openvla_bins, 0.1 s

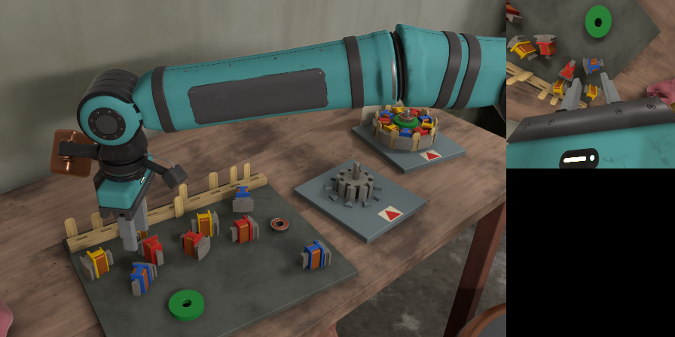R -185 102 874, 0 82 57, -16 56 -81, 37. Camera 710, 0 -82 -57

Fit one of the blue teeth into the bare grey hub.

128 133 130 128 128 128 85
